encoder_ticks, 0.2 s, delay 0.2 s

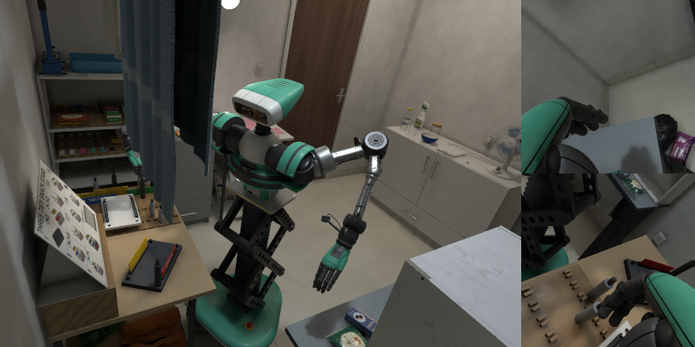R joints 94 100 -99 98 126 -87 -101, 306 -449 184, 1 0 -100, -8 100 0, 35, tips 15 22 124, 24 72 126, 6 72 125, -10 40 66, -21 39 60. L joints 61 147 -99 135 114 -20 -32, 171 482 151, -5 0 -100, -100 -1 5, 96, tips 15 12 123, 21 -106 124, 4 -106 125, -13 -107 122, -28 -104 102. Torso joints 312. Base. Camera 1067 786 1014, -71 -52 -47, -64 76 13
3117,3187,920,3167,3477,1062,904,35,15,22,124,24,72,126,6,72,125,-10,40,66,-21,39,60,2745,3720,920,3590,3341,1821,1679,96,15,12,123,21,-106,124,4,-106,125,-13,-107,122,-28,-104,102,312,0,0,2048

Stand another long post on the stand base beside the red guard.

3087,3223,913,3050,3475,1001,758,35,15,22,124,24,72,126,6,72,125,-10,40,66,-21,39,60,2744,3719,921,3589,3341,1822,1680,96,15,12,123,21,-106,124,4,-106,125,-13,-107,122,-28,-104,102,312,0,0,2048
